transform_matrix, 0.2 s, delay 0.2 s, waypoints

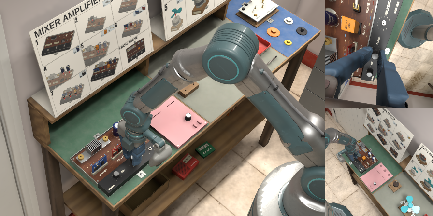R 528 150 42, -3 0 -100, -100 6 3, 18. Base. Camera -42 876 1429, 36 -52 -77, -76 -64 8
matrix: -0.060 -0.998 -0.027 0.528 -0.998 0.060 -0.005 0.150 0.006 0.026 -1.000 0.042; gripper: 0.018
base: 0.000 0.000 0.000

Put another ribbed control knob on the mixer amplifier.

matrix: -0.062 -0.998 -0.009 0.528 -0.998 0.062 -0.008 0.150 0.008 0.009 -1.000 0.035; gripper: 0.000
